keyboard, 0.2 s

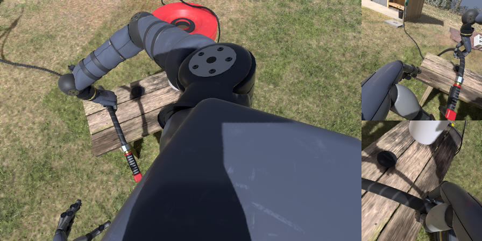R -347 622 395, -30 95 -6, 84 29 46, 0, tips 16 44 123, 20 53 124, 5 41 122, -12 46 121, -29 56 109. L -274 553 -42, 36 59 72, 88 4 -47, 96, tips 15 12 123, 21 -106 124, 4 -106 125, -13 -107 122, -28 -104 102. Head -71 63. Camera 1236, 0 89 46, 100 0 0

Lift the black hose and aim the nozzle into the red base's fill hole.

R> r19 s1 L> r19
